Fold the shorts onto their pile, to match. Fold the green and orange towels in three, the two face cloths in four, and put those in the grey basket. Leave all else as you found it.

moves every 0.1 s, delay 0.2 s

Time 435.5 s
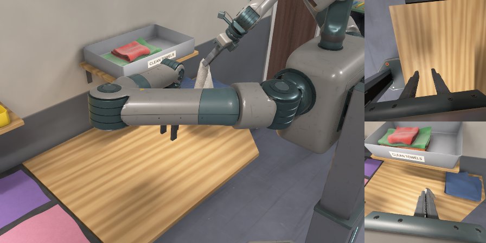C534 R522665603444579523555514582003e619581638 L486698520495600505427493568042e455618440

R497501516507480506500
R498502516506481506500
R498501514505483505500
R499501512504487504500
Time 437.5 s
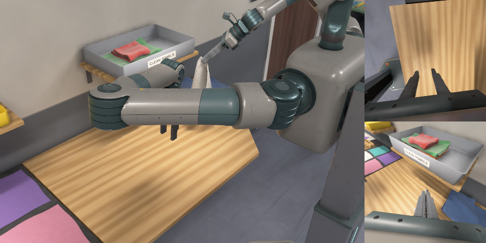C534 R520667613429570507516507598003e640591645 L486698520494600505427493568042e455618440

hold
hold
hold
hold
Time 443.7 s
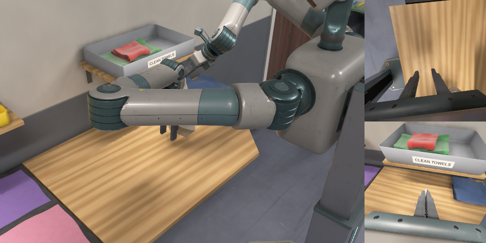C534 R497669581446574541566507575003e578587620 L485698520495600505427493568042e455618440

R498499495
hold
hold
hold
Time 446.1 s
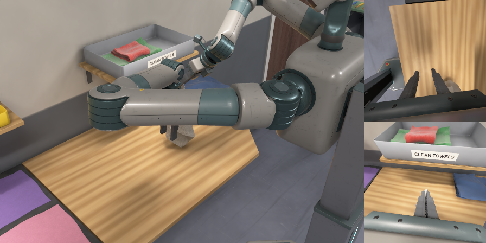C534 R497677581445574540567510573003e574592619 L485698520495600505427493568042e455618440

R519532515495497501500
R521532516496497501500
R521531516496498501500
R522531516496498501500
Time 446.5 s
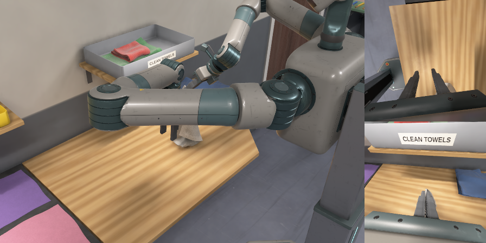C534 R503689586442574534564515575003e580601627 L485698520495600505427493568042e455618440

R522531516495498501500
R522531517495499500500e527522520
R522531517495501499500e525522517
R521530517495502498500e524521515
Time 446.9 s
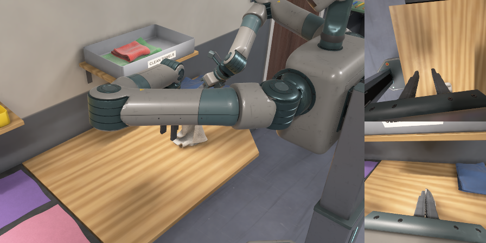C534 R510700591441575529562520576003e589611635 L485698520495600505427493568042e455618440

R521530517495502498500e525521515
R521529518495502498500
R522529518495502498500
R523530518494502498500e535530515 Le500501503
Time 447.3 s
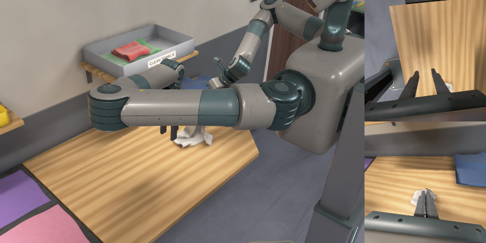C534 R517710596443578526564523573003e598618640 L485698520495600505427493568042e455618440

R523530519494503498500e536533513
R523529519494504497500e535529512
R522528519494506497500e527520508
R522528518494507496500e522515506
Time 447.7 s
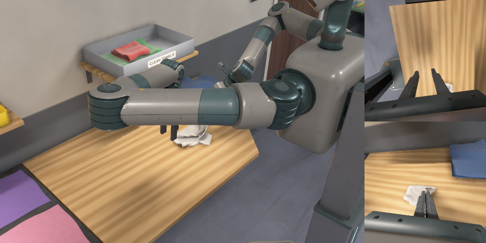C534 R524721603445581522567526570003e609627645 L485698520495600505427493568042e455618440

R522528518494507496500
R522528519494507496500e524516505
R523527519494507496500e530522505
R520523517495506497500e526521503
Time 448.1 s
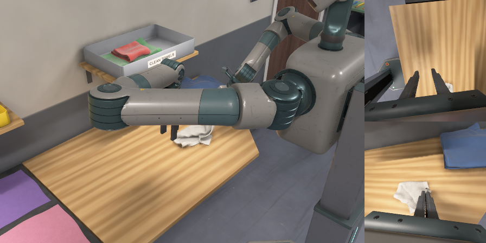C534 R532731609450584520573528562003e618633647 L485698520495600505427493568042e455618440

R517519513496505497500e519515502
R512513510
R508509507498503499500
hold
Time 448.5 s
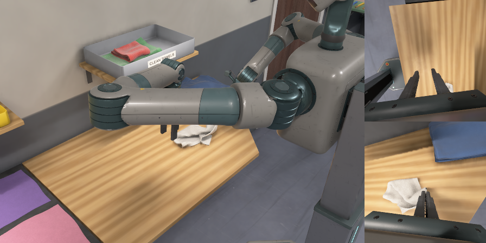C534 R538739614455587518578529555003e627639648 L486698520494600505427493568042e455618440

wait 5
R500499499
hold
hold
hold
R499498500500500499500 L504501503500497500500
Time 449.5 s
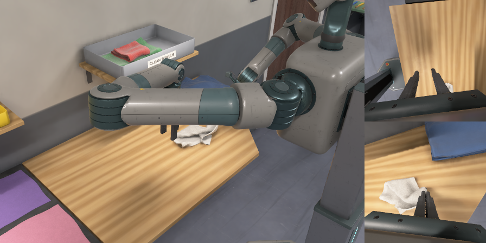C534 R539741615456588518579529553003e629641648 L486698520494600505427493568042e455618440

R497497501499501499500 L507503508500493500500
R494495502498501499500 L512507515500487499500
R492495504498502499500 L516510521500483499500
R491495504497502499500 L519512525499481499500
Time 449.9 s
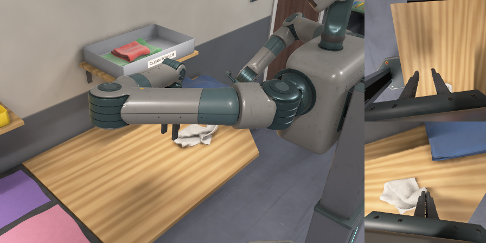C534 R539740616456588517580529553003e628640648 L487699521494600505424493565042e455618442

R491495505497503499500 L520513527499480499500
R491495505497503499500 L521515527500480499500
R492496505497503499500 L522516528500480499500
R492497505497502498500 L522516528500480499500
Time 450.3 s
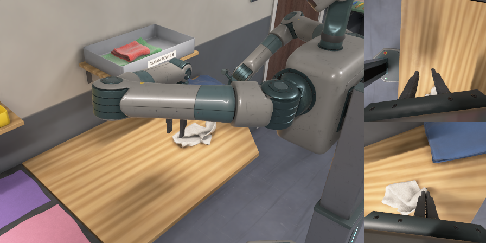C534 R535739617458589516582530550003e626638648 L493703530495600502411494546042e454620455

R491498505497502498500 L522517529500480499500
R491499506497503498500 L523519531500480499500e505513545
R491499506497504497500 L525521533500480499500
R491500507497505497500 L526522535500480500500
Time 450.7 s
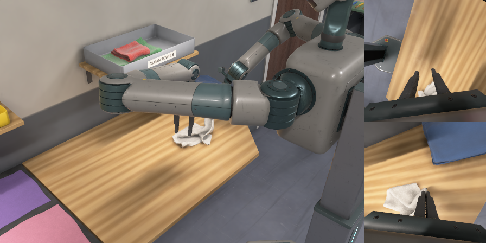C534 R532738619460591513583530546003e624636648 L500709539496600501403496524042e455625469

R491500506497505497500 L527523536501481501500
R491502506497504497500 L527523536501482501500
R492502505497504497500 L527524536501482501500
R492502505497504497500 L526524536501483500500
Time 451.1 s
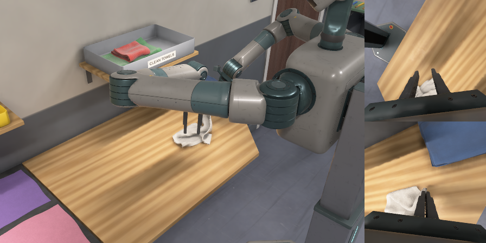C534 R529739622464593512587529541003e620635648 L509717551495600499400495501042e458631486

R492502505497504497500e485496496 L525525534501483500500
R493502504497503497500 L522522530501486500500
R495502504498503498500 L518517524501489501500
R497501502498502498500 L513512517500492501500
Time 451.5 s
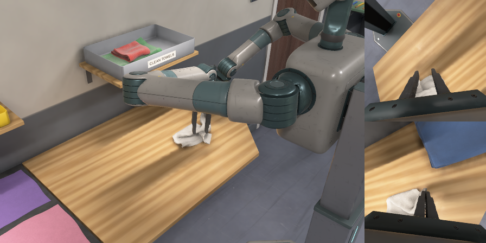C534 R526740624468594510589527536003e616634647 L518726563495600499402495480042e465639501

R498500500 L509508511500495501500
R499500500 L505504505500497500500
L502501502501499500500
hold
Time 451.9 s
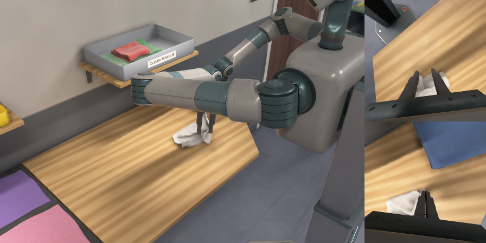C534 R525740625470595508591526533003e614633646 L523730570495600498404494471042e470644509

L500499499
hold
hold
L502502501501496500500
R501499498500500501500 L503505503501492500500e502503503
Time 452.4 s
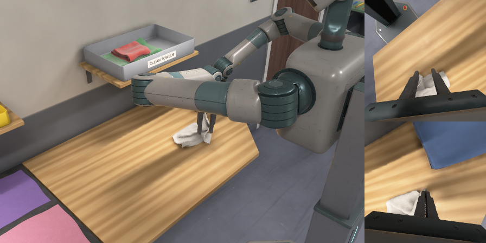C534 R525741626470595508591526533003e614633646 L523731570495600499405494471042e471644510

L506509507503487500500
R500499499500500502500 L507511509503483500500
R500498499499499502500 L509512510504480500500
R500498499499499502500 L509513511504479500500
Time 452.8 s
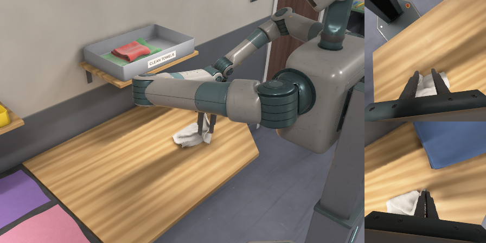C534 R525741625469595508591526533003e614634646 L524732571495600499407495464042e471645511

R500499499499499502500 L508513510505479500500
R500499499499499503500 L507512510505479500500
L506511508505479499500
R501499498500499502500 L506511508505479499500
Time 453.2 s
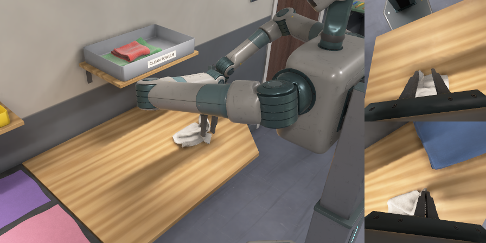C534 R525740625467594507590529534003e616634647 L527737575495600502418497442042e474651513

R501499498500499502500 L505511507505479500500
R500499498499499502500 L504511506504480500500e506513502
R500499499499499503500 L503511506504481500500
R500499499499499503500 L502513506504484500500
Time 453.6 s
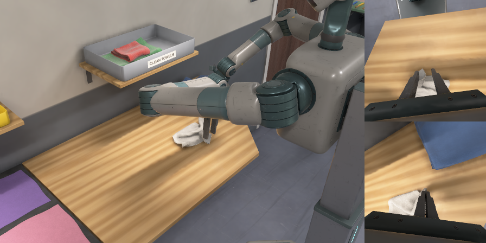C534 R525741625465593506588531535003e618635647 L529741578494600507435501424042e476657512

R501499499499498504500 L500520507503489500500
R500498498498498505500 L497525509
R500498498498498505500 L495525509
R500499498 L495521507500500500500
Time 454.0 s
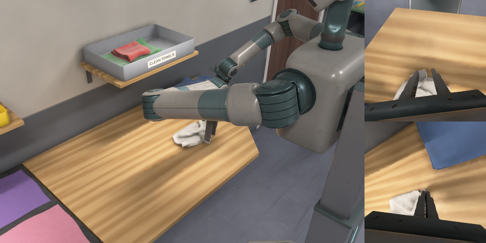C534 R525741625461592504587535536003e620636648 L530746581493599509451505413042e478662513

R500499499499499502500 L495515504
L495510501
R500499499500500501500
L498501499
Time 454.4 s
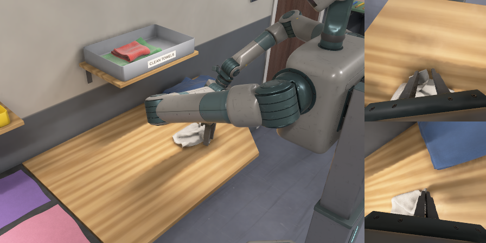C534 R525741625457590502584539537003e623637648 L528754584493599509453505412042e481666513

hold
L500500499
hold
hold
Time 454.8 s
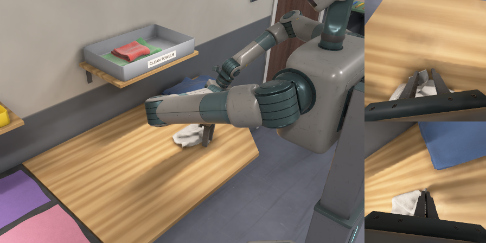C534 R525741625456590502584540537003e624637648 L527755584493599509453505412042e481667513

hold
hold
R500499498
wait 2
L501500500500500500493
L501500501500500500487
L502500502
L502499502500500500494
L502499503
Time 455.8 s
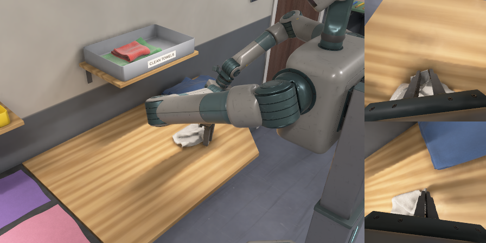C534 R525741625456590502584540537003e624637648 L527755584493599510453505412029e481667513

L502500503500500500495
L502500503
L502500502500500500494
L502500502
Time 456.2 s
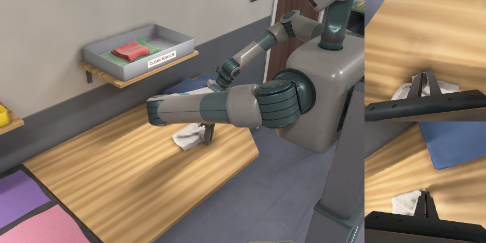C534 R525741625456590502584540537003e624637648 L528755586493599509453505412018e482667514

L502500503500500500494
L503500503500500500494
L503500504
Le502498504
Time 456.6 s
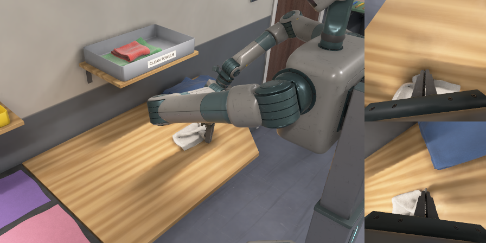C534 R525741625456590502584540537003e624637648 L528755587493599509453505412004e482667515

hold
hold
hold
hold
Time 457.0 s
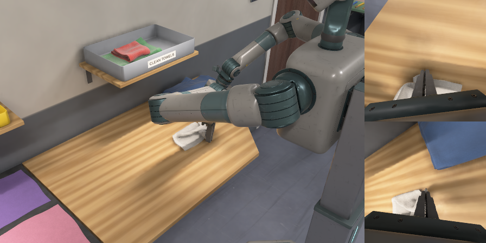C534 R525741625456590502584540537003e624637648 L529755588493599509453505412004e483667517

R501498498500501500500 L499495497500503499500
R501496498499502498500 L498489495500507499500
R502492497499504497500 L495479490499512498500
R502487496499505496500 L493471486499516498500
R503485496499507496500 L491467484498518498500
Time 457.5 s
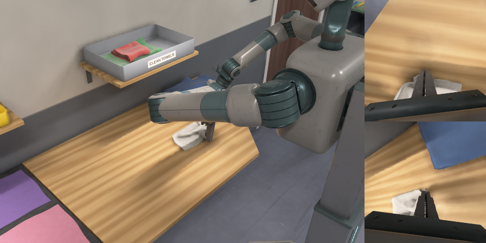C534 R525740625457590502585540536003e624637648 L529754588494599509450505414004e482666516

R503483496499508496500 L490469484498518499500
R503484495498510495500 L491473486498519499500e486475492
R502484495498511495500 L492477488497519500500
R501482494498512496500 L491478489497520500500
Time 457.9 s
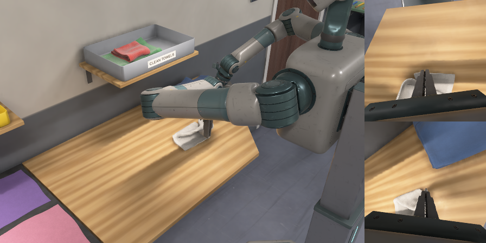C534 R526736624461592503589536529003e622634648 L526744583497600509434505425004e476659512

R501481493499513496500 L490478487497520500500
R502479492498513496500 L490477487497521500500
R502478491498513496500e488485497 L490476486497521500500e494487495
R502476492498512496500e489484497 L489476486497521500500e491477493
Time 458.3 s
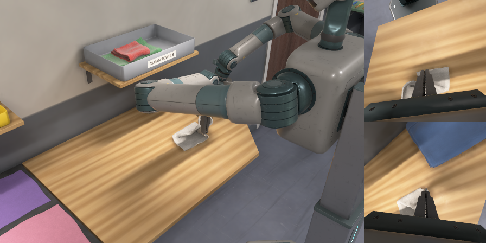C534 R526731623467594506593532515003e620631648 L523737580499600506419503442004e472651510

R503477491499512496500 L489475486497520500500e491477492
R503477491498512496500 L488474487497520500500e492476493
R503478490498513496500 L489475487497520500500e494480494
R503478490497513496500 L489475488498520501500
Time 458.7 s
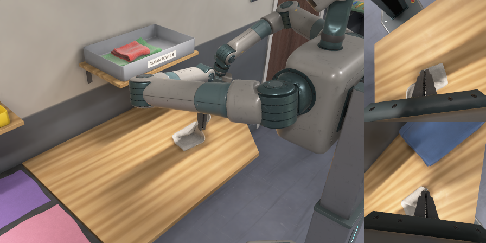C534 R527723621472596508596528501003e617625647 L519729575500600503407501463004e469643507

R502478489497513496500 L488475489499521502500
R503477487497513496500 L487474489500521502500
R503477486497514496500 L486473490500521502500
R503477485497514497500 L485472490500520502500
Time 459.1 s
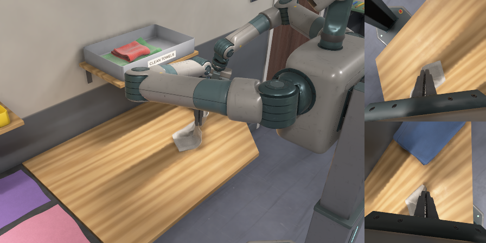C534 R528716618478597509596524485003e614621646 L515720572499600500401499486004e466636504

R503477485497514497500 L484472491500520502500
R503477486497513497500 L484473492500520501500
R503478486497513497500 L485474492500521501500
R502479486496513497500 L485475493500521502500
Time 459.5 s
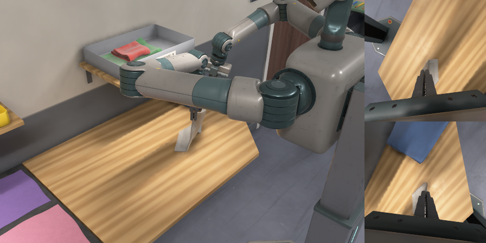C534 R528708613483598509593519469003e611617645 L509711569497600501401497511004e463629500

R502479486496513497500 L486476493500521502500
R502477485497513497500 L486473493500520502500e496479487
R502474483498513497500e488483493 L485470492500520502500e496479485
R501472481499514498500e487480492 L484468492501519502500e496479483
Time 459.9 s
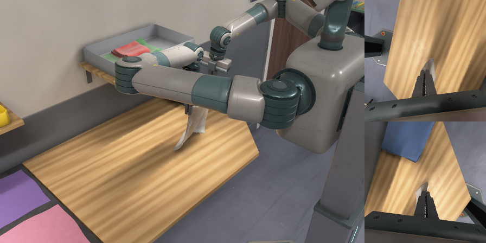C534 R529701609487599507588514454003e609613644 L504703567496600502406495535004e461624495

R501471481499514498500 L483468492501519502500
R500476484499512498500 L486473493501517502500
R500481487499509499500 L490479494500514502500
R500487492499507499500 L494486497500510501500
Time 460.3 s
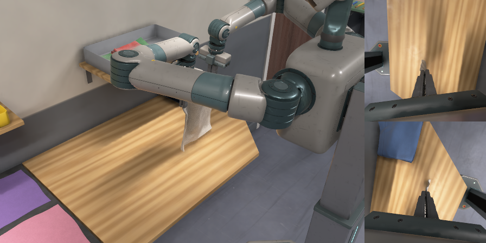C534 R529693603491599507579511440003e605607642 L499693565494600504417493555004e460616489

R501491495 L496491499500507501500
R501495497
R501497498500501500500 L500497499
hold
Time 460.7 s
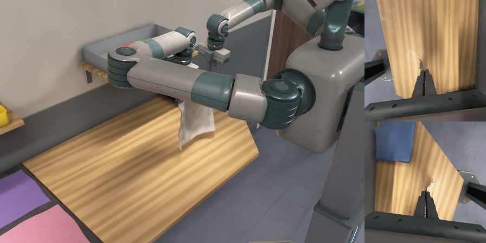C534 R528687600493600506574509433003e603603640 L495687564493600505426492567004e459613486

hold
hold
hold
hold
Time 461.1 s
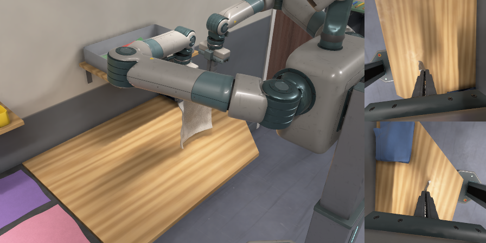C534 R528687599493600506573509432003e603603640 L495687564493600505427491568004e459613486

L501500499501501500500
R501500500
L501499499
L501499500500500500500
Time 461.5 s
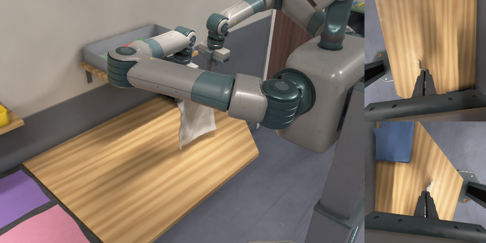C534 R528687599493600506573509432003e603603640 L495687564493600506427491568004e459613486

hold
hold
L501499499
hold
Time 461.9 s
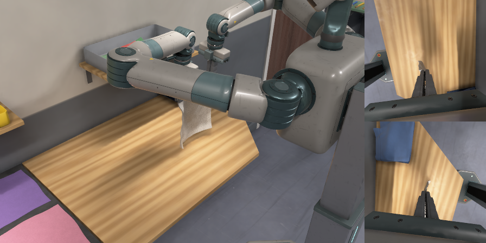C534 R528687600493600506573509432003e603603640 L495687564493600506427491568004e459613485

hold
hold
hold
hold
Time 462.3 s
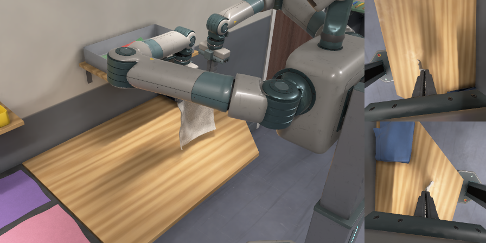C534 R528687600493600506573509432003e603603640 L495687564493600506427491568004e459613485

hold
hold
hold
hold
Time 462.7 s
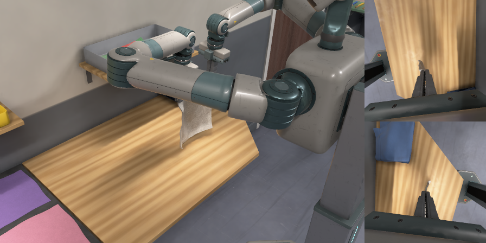C534 R528687600493600506573509432003e603603640 L495687564493600506427491568004e459613485

hold
hold
hold
hold
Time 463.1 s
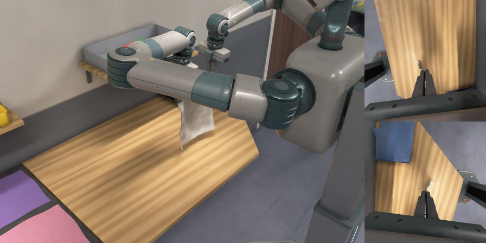C534 R528687600493600506573509432003e603603640 L495687564493600506427491568004e459613485

hold
hold
hold
hold
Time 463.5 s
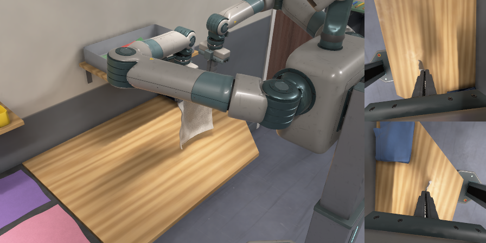C534 R528687600493600506573509432003e603603640 L495687564493600506427491568004e459613485

hold
hold
hold
hold
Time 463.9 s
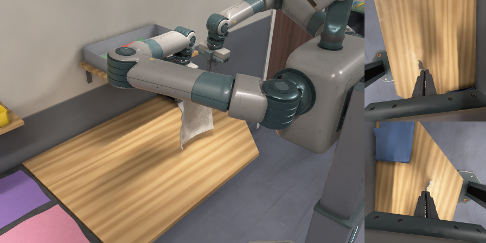C534 R528687600493600506573509432003e603603640 L495687564493600506427491568004e459613485

R502499499 L502499499
R506499496499500499500 L505500495499500499500
R511500492498500498500 L509500491499500498500
R517501487497500497500 L515502484497500497500
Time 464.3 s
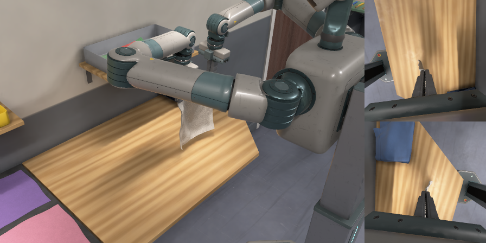C534 R528687600493600506573509432003e603603640 L495687564493600506427491568004e459613485

R523503483497500496500 L520503480497500496500
R526504480496500496500 L523504477496500495500
R527505480496500495500e503503502 L524505476496500495500
R527506480495500495500e502504501 L524506476495500495500
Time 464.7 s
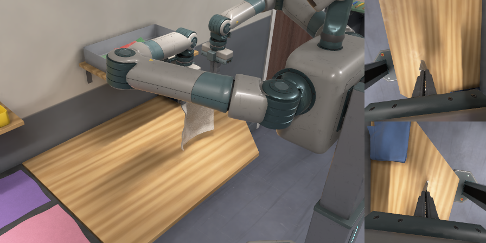C534 R533688596496600504573505432003e604604641 L499688559496600503427495568004e458614484

R526507480495500495500 L524507477495500495500
R526508479495500495500 L525508477495500495500
R525510479496500495500 L524509478496500495500e499507498
R522515482496500494500 L521514481495500495500e499509500
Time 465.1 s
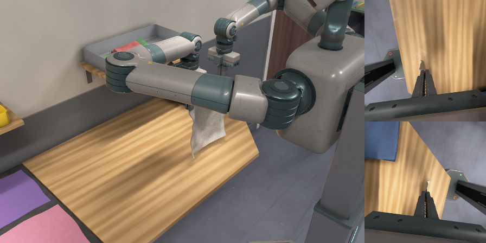C534 R541690589501600498574498432003e606605642 L507690551502600498427502568004e458616483

R516520486496500494500 L515519486495500494500
R508525494496500495500 L507525494
R499526501 L499526501498500497500
R491525509 L491525508
